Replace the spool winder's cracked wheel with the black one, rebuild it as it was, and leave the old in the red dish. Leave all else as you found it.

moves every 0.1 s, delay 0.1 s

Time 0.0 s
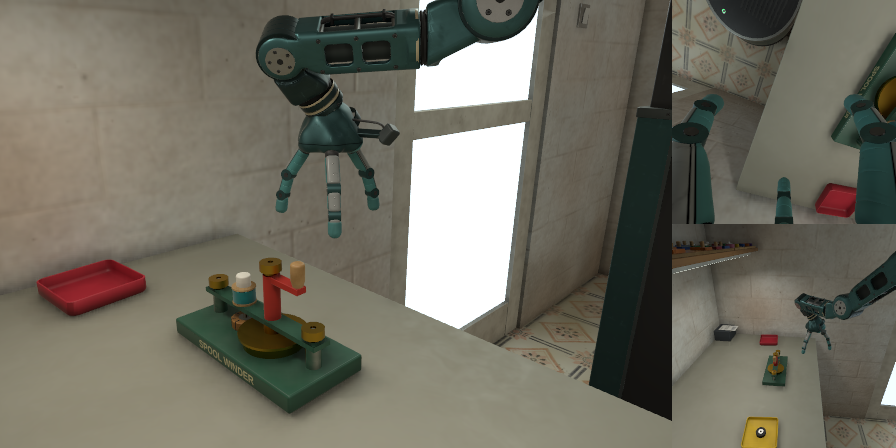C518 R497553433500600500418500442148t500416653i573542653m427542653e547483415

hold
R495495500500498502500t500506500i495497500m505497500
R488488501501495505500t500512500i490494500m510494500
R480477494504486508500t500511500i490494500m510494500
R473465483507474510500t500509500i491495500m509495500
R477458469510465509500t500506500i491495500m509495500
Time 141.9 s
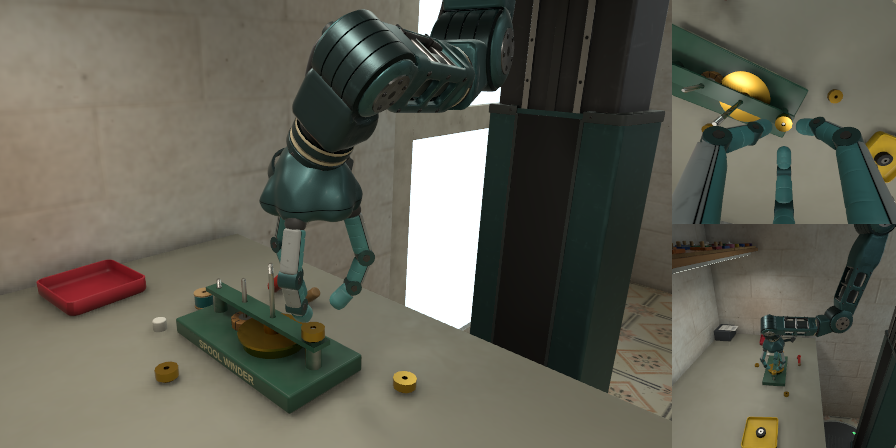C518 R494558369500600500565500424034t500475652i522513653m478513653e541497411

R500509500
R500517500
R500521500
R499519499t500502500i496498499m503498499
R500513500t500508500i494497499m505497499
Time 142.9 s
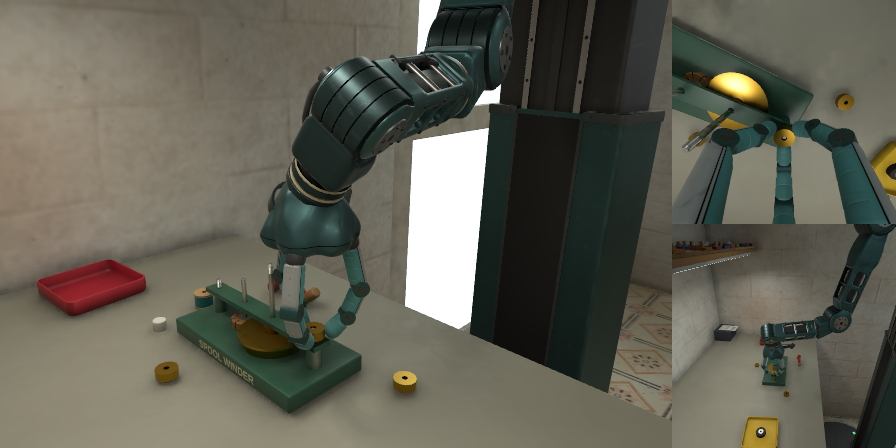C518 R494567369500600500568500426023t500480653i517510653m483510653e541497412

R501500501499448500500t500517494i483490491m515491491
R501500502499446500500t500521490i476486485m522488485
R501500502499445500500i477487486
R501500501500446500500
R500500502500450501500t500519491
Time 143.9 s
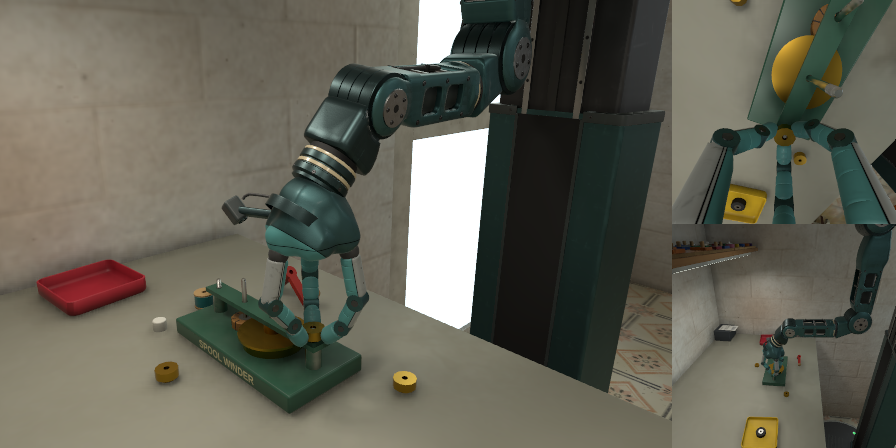C518 R494567369500600500579500562019t500483652i516509652m486508651e552499428

R499499501500500500500
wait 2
R499498501t500510496i488494494m511494495
R499497501500503500500t500499500i499500500m501500500
R500497501500518500500i501500500m499500500
R499498501500534500500t500499499i501501499m499501499
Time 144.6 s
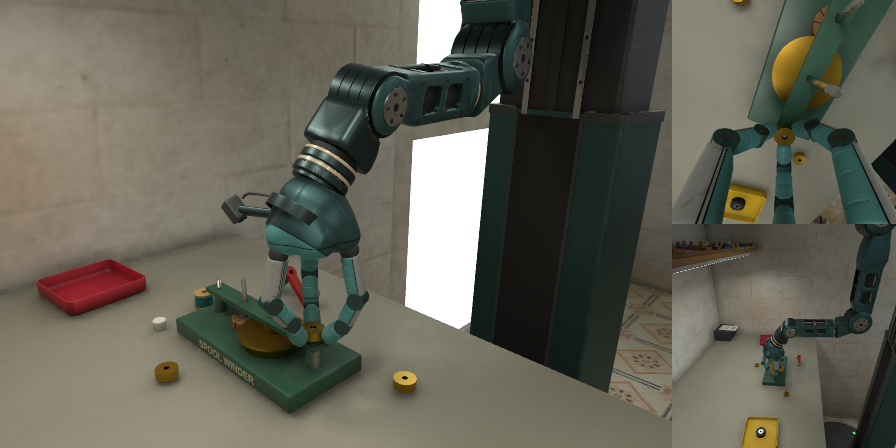C518 R494566369500600500587500549023t500480653i518510653m484509652e551499428

R500499501500546500500t500499499i502501499m499501499
R500500500500554500500t500499499i502501499m498501499
R500500499500560500500t500496500i503502501m496502500
R499499499500563500500t500496500m495503501
R499499499500564500500t500504500i498499501m498501501
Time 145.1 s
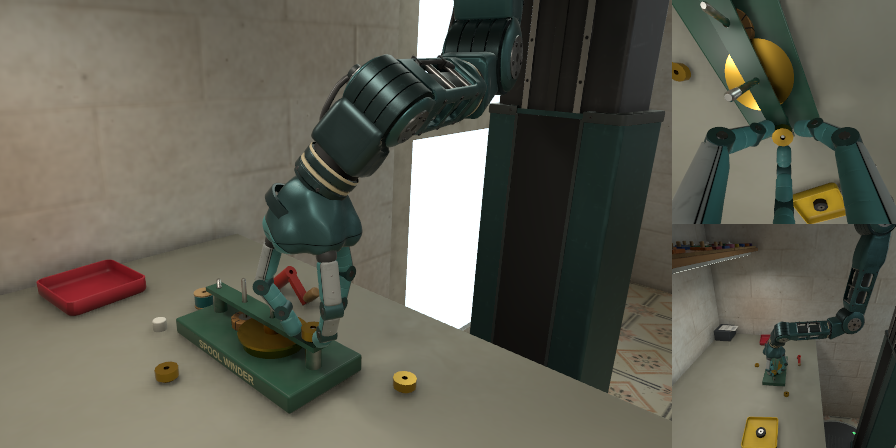C518 R494566370500600499589500454031t500476652i520512653m479512652e545498419

R499500499501564500500t500505500i496498500m499501501
R500500499501556499500i495497500
R500501500501533499500t500505500i495497500
R501502500500505499500t500502499i498499499m502499499
R501502500500472499500t500509496i490494494m511494495
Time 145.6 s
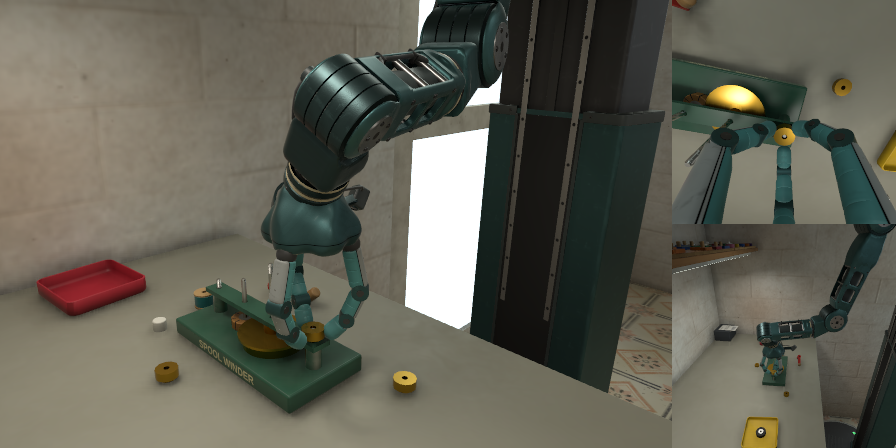C518 R494567369500600500550500413025t500481653i517510653m480512652e538496408

R501501499499449500500t500515492i482489489m519489490
R500500499499438500500t500519490i478487486m522488487
R500499499500436500500i480488487m519489489
R501500499500436500500
R501499500499439501500
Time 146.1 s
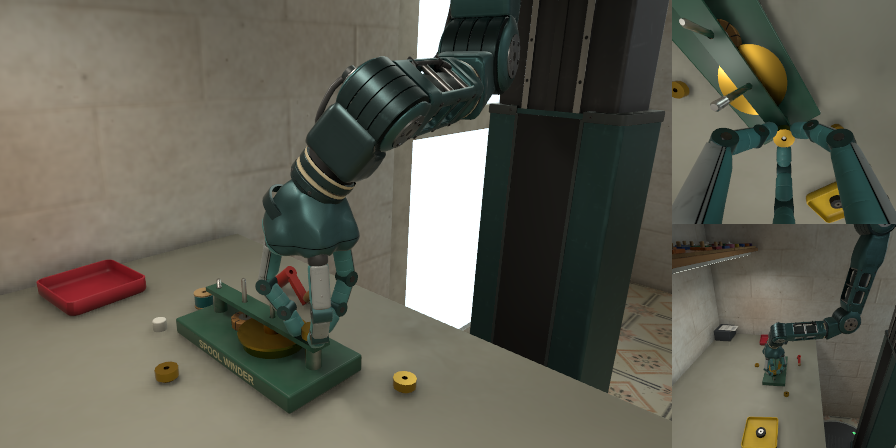C518 R494567369501600501600499503019t500482652i515509651m484509651e547498422

R501499500498446501500i480488487
R501500500499452500500
R501499500499462500500
R500499500499479500500
R500499500499493500500
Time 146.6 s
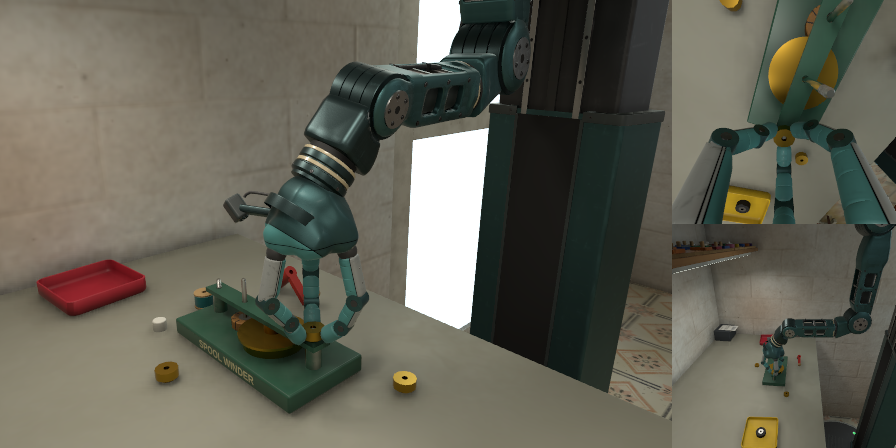C518 R493567369500600500579500562019t500483652i515509651m484509651e552499428

Rt500513494i485490491m513492493
Rt500512494i486491492m511493494
Ri487491492m511493494
Rt500510496i488492494m510494495
Rt500504498i495496498m504497498
R501498500500501500500t500499500i501500500m500500501
R501498500500514500500m499500500
R501498500500531500500t500499500i501501500m499501500
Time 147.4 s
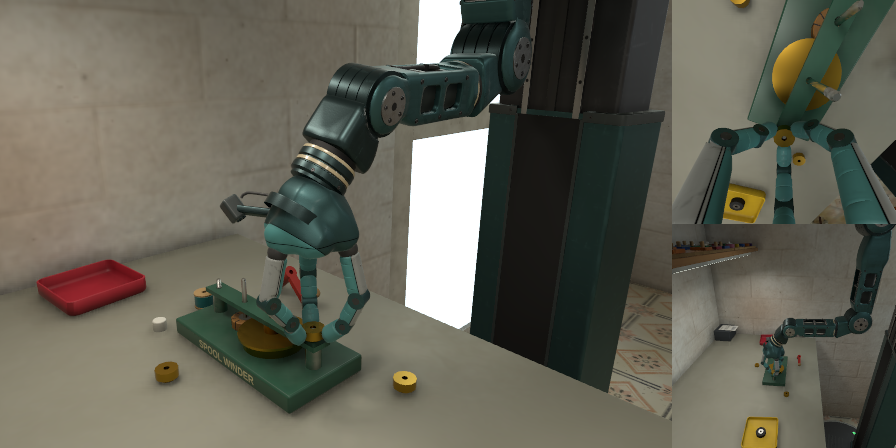C518 R494566369500600500580500560023t500481652i517510652m483510652e552499428

R500499500500543500500t500499499i501501499m498501499
R500500500500552500500t500498499i502501499
R500500499500559500500m500500499
R500500498500563500500t500499500m501500500
R499500498500564500500t500501501i500500501m499500502
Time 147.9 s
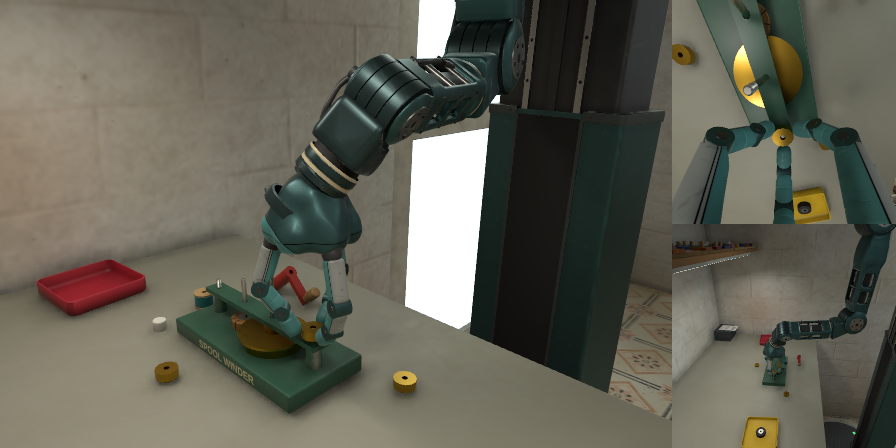C518 R494566370500600500598500479027t500478652i519511651m481511651e545498419

R499500499500564500500t500503501i498499501m504498502
R500500500501559499500t500503501m502499501
R500500500501538499500t500505500i497498500m504498500
R500501500501512499500t500501500i496498500m504498500
R501502500500478499500t500502499i498499499m502499499
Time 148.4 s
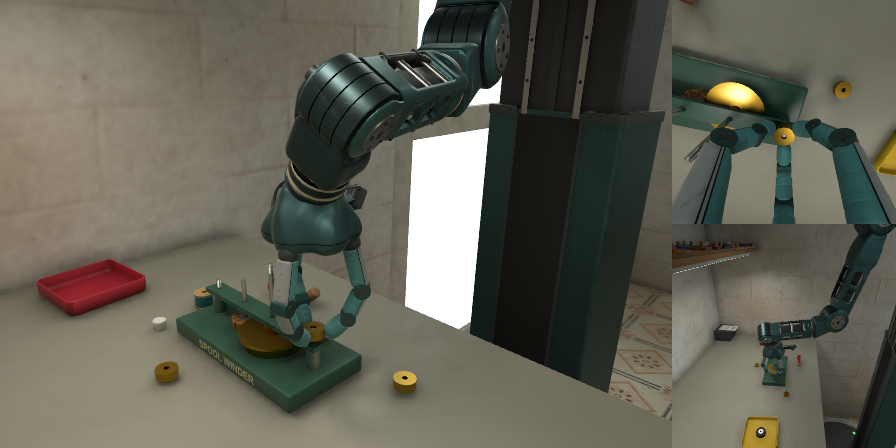C518 R493566369500600500545500411023t500481653i517510653m484509653e537496407

R501501500500452500500t500505497i494496497m506497497
R501501500500439500500t500509496i490494495m509495495
R501500500500436500500t500510496i489494494m511494494
R501500501499435500500i490494495
R501500501499437500500
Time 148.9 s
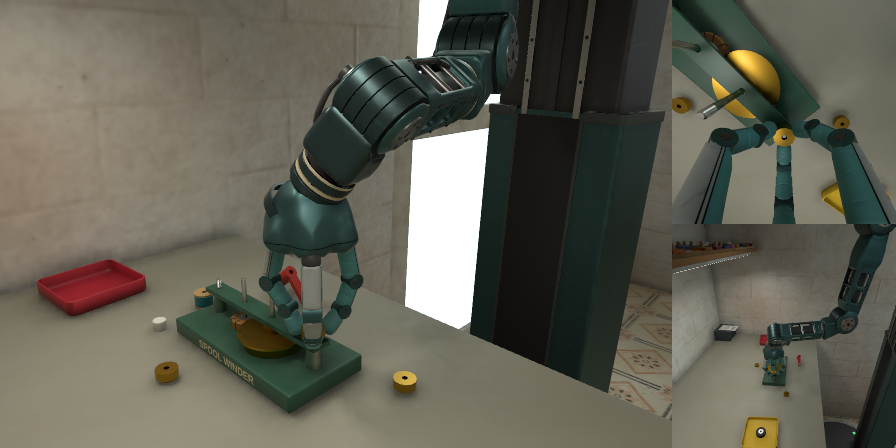C518 R494567369501600500599499487020t500482652i516509652m485509652e547498421

R501499501499444501500t500508496
R501500501499451501500
R500499501499458501500t500506498i493496497m507496497
R499498501499474501500t500502499i498499499m502499499
R499497501499494500500t500499500i501500500m499500500
